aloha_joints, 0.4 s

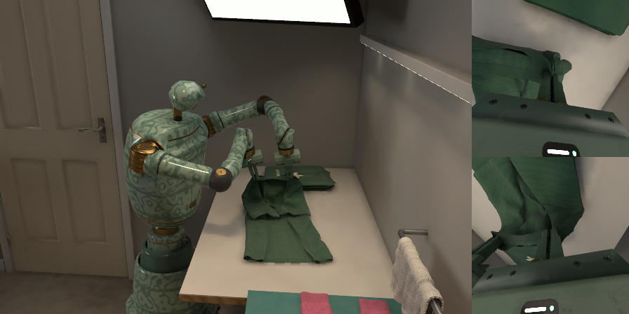R joints 87 -7 -74 99 105 -118 23, 398 153 963, 17 27 -95, -88 -40 -27, 5. L joints 126 35 -118 99 129 -101 25, 530 229 963, 5 23 -97, 90 42 15, 4. Torso joints 257. Base. Camera 1119 -1563 1708, -41 85 -33, 90 43 -1
[2.192, 0.610, -2.063, 1.728, 2.260, -1.758, 0.443, 0.03, 1.520, -0.120, -1.284, 1.729, 1.833, -2.063, 0.402, 0.04, 0.257, 0.000, 0.000, 0.000]

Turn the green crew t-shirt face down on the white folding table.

[2.184, 0.613, -2.065, 1.724, 2.255, -1.756, 0.437, 0.00, 1.503, -0.122, -1.281, 1.726, 1.822, -2.063, 0.398, 0.06, 0.258, 0.000, 0.000, 0.000]
